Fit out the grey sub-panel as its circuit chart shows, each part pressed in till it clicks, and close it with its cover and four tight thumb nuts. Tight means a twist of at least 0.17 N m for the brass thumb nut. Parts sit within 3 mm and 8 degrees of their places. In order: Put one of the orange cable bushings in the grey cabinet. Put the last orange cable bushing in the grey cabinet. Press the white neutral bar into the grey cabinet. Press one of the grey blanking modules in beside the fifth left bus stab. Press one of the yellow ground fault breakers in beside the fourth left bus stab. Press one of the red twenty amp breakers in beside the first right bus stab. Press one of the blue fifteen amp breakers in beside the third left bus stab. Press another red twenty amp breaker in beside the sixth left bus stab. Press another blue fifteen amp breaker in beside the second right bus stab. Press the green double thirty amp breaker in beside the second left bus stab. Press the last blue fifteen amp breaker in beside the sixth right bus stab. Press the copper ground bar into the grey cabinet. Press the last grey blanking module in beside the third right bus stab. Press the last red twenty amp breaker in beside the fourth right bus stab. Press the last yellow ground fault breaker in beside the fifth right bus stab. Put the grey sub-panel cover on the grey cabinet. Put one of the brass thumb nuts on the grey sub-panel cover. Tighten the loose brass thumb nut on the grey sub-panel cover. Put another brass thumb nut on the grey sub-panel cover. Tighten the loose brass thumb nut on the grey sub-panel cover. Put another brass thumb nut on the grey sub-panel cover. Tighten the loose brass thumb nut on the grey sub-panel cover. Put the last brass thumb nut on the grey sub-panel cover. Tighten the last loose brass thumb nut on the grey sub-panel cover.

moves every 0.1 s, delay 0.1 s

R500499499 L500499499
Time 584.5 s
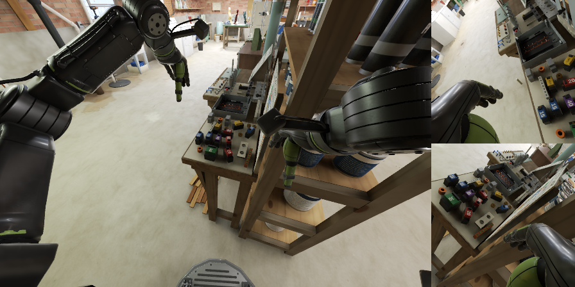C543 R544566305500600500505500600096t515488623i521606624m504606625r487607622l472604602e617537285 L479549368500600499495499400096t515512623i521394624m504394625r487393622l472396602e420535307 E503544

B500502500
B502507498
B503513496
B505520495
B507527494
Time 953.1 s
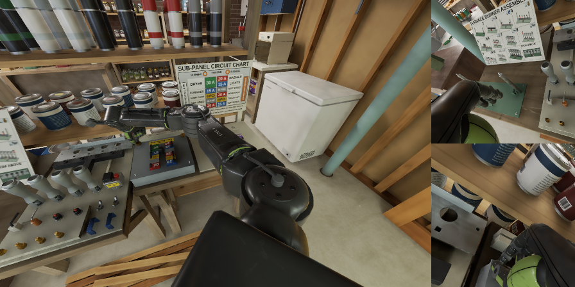C540 R410612386498600500482499598000t525547619i516562624m506544568r490541560l479539555e493558348 L370552264501600500588499452096t515512623i521394624m504394625r487393622l472396602e399537183 E439540

Rt486474503m500500502r500500502l500500502
Rt497494500i499500500r500500502l500500501
R499500500500497499500t502504500i500499500
R502500499500487499500t503508500r500500502
R505499499500478500500t502506500
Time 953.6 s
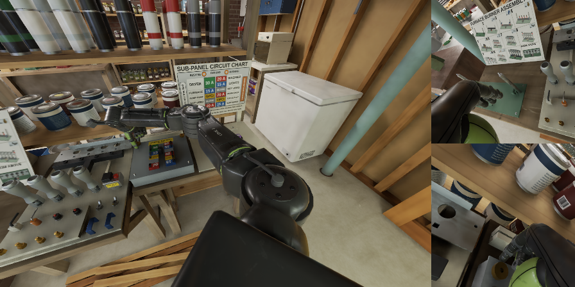C540 R410612386499600500480500598022t513519624i515569625m507543574r490541564l478539559e492558348 L370552265501600500588499452096t515512623i521394624m504394625r487393622l472396602e398537184 E439540

R505499500500475500500r500499501
R502499499501478501500
R500498499501487501500
R500498499500496500500
hold
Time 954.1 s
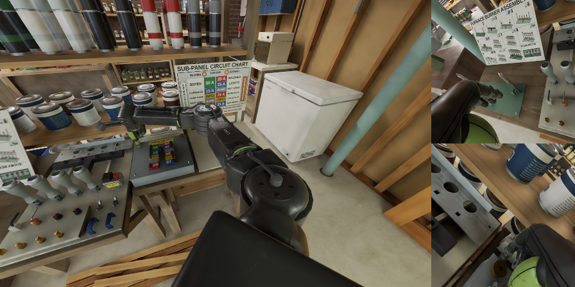C540 R411612386500600500446500584016t515525624i515569626m507543574r490540566l478539559e501559352 L370552265501600500588499452096t515512623i521394624m504394625r487393622l472396602e398537184 E439540

hold
hold
Rt501502500i500497500
R501499499t500505500i500495500
Rt500505500i500495500
Rt500505500i500499500
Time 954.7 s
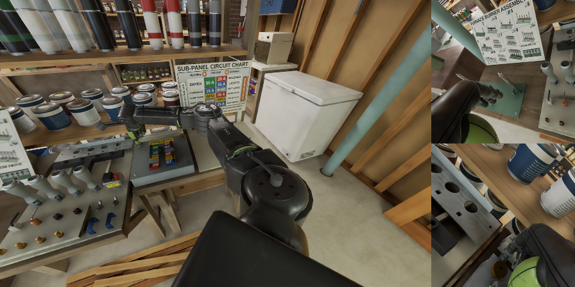C540 R411612386500600500446500584013t515527625i515567626m507543574r490540566l478539559e501559352 L370552265501600500588499452096t515512623i521394624m504394625r487393622l472396602e398537184 E439540

R501499498t500502499i500496499
Rt501514496i502484495m500500499r500500499l501500499
R501499499t503525491i505472490m500500497r500500497l501500497
R501499499500505500500t503531487i506466485
R500499497500511500500t503531487m500500497r500500497l501500497
R499499495499517500500m500500497r500500497
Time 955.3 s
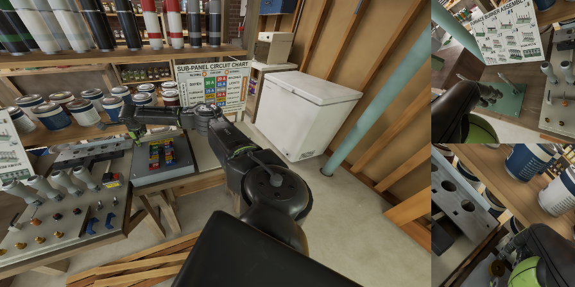C540 R412612386500600500449500586009t516531624i520566626m507543571r491540563l479539557e501559352 L370552265501600500588499452096t515512623i521394624m504394625r487393622l472396602e398537184 E439540

R500499497499523499500t506529488m500500497l500500498e480497491
R501499498499522499500t508526489i504468486m500500497r499500497l500500498
R501500497499518499500t510529488i504466485m500500497l500500498
R501500497499512499500i504467485m500500497r500501497l500501498
Rt510528488m500500497r500501498l500501498
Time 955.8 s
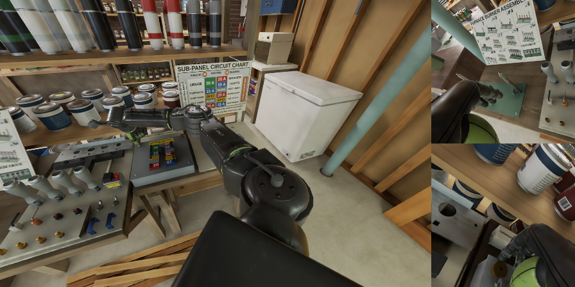C540 R411613386499600500482499598008t508532623i517566626m507544567r490540559l479539554e493559349 L370552265501600500588499452096t515512623i521394624m504394625r487393622l472396602e399537184 E439540

hold
Rm500501498r500501499l500501499
Rt511527489
R501498499500500500500m500501499r500501499l500501499
Rr499501499
Rr499501499
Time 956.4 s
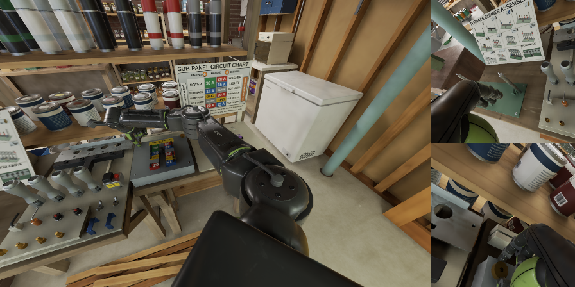C540 R411613386499600501485499599008t506532623i516566626m507545563r490541557l478541551e492559348 L370552264501600500588499452096t515512623i521394624m504394625r487393622l472396602e399537183 E439540

Rr500502499
R501498499500500500500
Rr500501500
Rt512528489i505468486
hold
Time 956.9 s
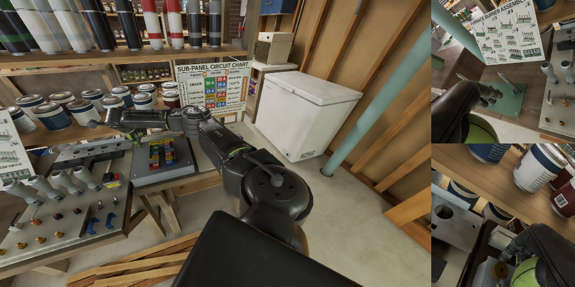C540 R411613386498600501484498599008t506532623i516565626m507545563r490543556l478542551e493559348 L370552264501600500588499452096t515512623i521394624m504394625r487393622l472396602e399537184 E439540

Rt510523492i504474489
Rt504509498i501490497
Rt499499500i499501500
Rt498497500i498504500
Rt499495500i498506500
Rt505494501m500499505r500500503l500499501
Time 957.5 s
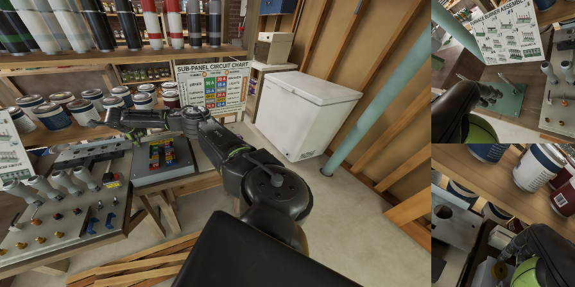C540 R411613386499600501484499599012t505529623i517567626m507545563r490543556l478542551e492559348 L370552265501600500588499452096t515512623i521394624m504394625r487393622l472396602e398537184 E439540

Rt507495501i498501500m500498507r500498506l501498505
Rt507498501m500498507r500499504l500499504
Ri500498499m500500506r500498505l500500504
Rt503500500m500500502r500499504l500499504
Rm500500502r500498503l501499504
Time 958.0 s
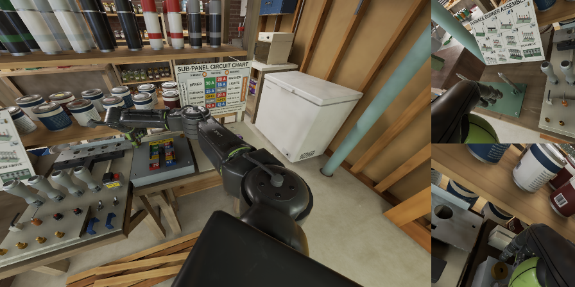C540 R411612386499600501485499599017t513525624i515569625m507543572r490541562l478540556e492559348 L370552265501600500588499452096t515512623i521394624m504394625r487393622l472396602e398537184 E439540

Rm500500502r500500502
Rr500500502
R501498498t500498500i499502500
R501488498499501499500m500501501
R505476498499500499500i500502500
R523472500500491499500
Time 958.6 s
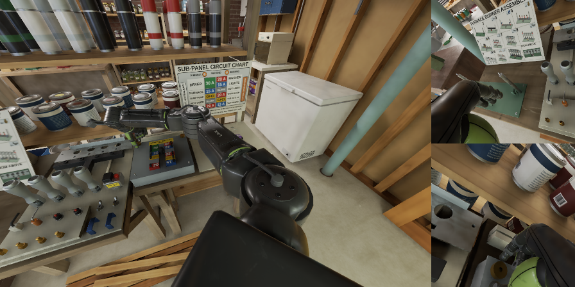C540 R411611386499600500485499599019t515523624i515571625m507543574r490540566l479539559e492558348 L370552265501600500588499452096t515512623i521394624m504394625r487393622l472396602e398537184 E439540

R545474504500481500500
R562483507500476501500
R569493508501474501500e584497515
R572500508500474500500e586498504
R571502507500474500500e581498495
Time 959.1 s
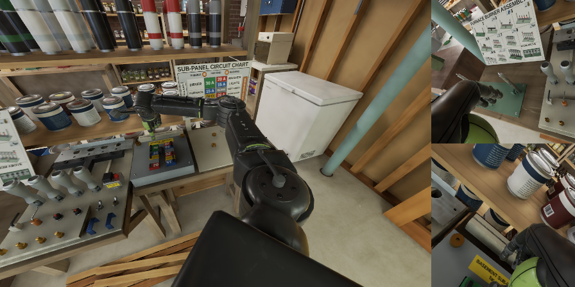C540 R435601389500600501454499589020t515523624i515572625m507544574r490540566l479539559e524554357 L370552264501600500588499452096t515512623i521394624m504394625r487393622l472396602e398537184 E439540

R569501507500474500500
R569501506500474500500
R570501507500473501500
R570502507500473501500
R568501507500475500500
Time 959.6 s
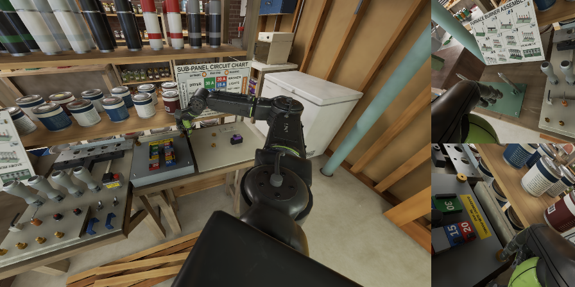C540 R473603393500600500418500557020t515523624i515572625m507544574r490540566l479539559e564553349 L369552265501600500588499452096t515512623i521394624m504394625r487393622l472396602e398538184 E439540

R563501507500477500500e531499480
R549500505500481501500e521503485
R533500503500487501500
R517500501500493500500
R506499500
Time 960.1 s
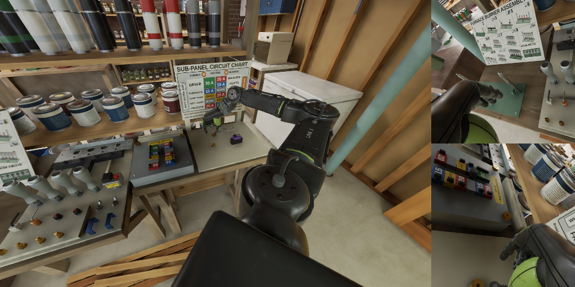C540 R502604397499600500403499523020t515523624i515572625m507544574r490540566l479539559e579552339 L369552265501600500588499452096t515512623i521394624m504394625r487393622l472396602e398538184 E439540

hold
hold
R502510498
R502522498
R501531498
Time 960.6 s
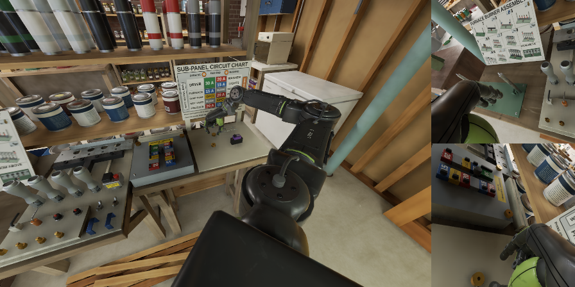C540 R504608397500600500402500521020t515523624i515572625m507544574r490540566l479539559e579552339 L369552265501600500588499452096t515512623i521394624m504394625r487393622l472396602e398538184 E439540

R500535499
R500531499
R500522499t501505500i500495500
R500510499t500511500i500489500
Rt500507500i500492500
